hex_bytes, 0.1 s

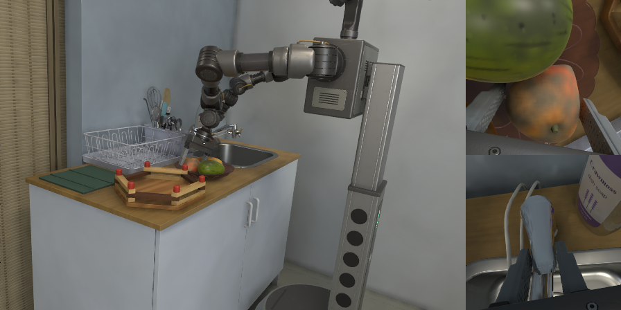R -115 342 2013, -53 82 22, 38 0 93, 29. L -135 422 1485, -30 93 -19, -79 -36 -50, 85. Base. Camera 1311, 2 24 97, 100 -9 0

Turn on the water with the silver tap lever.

7F98017FC800800800FFF8088017FE80080080040F800800800
